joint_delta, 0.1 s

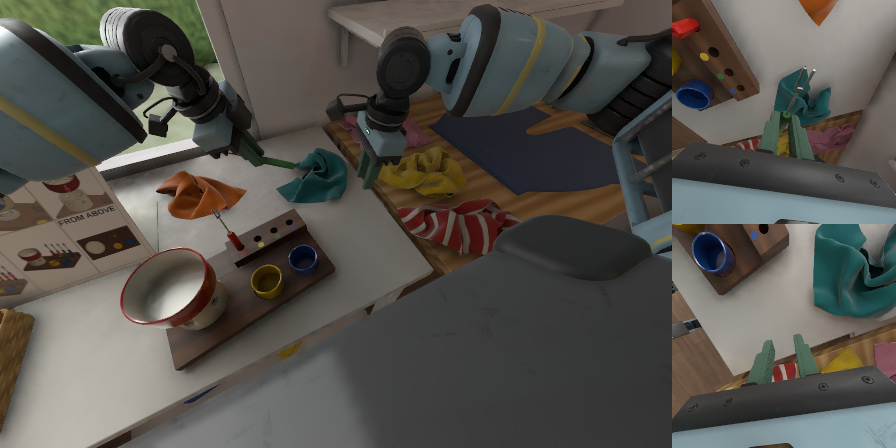R joints 131 55 -98 111 100 -81 -25, 487 -242 143, 3 15 -99, 98 -18 0, 28. L joints 121 9 -80 70 -88 79 -53, 599 -50 186, 11 -36 -93, 90 -37 25, 14. Torso joints 371. Base. Head -26 54. Camera 193 -32 472, 52 -25 -81, -43 -90 0

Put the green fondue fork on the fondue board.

L527486479529473519486495 B500500500 E500500
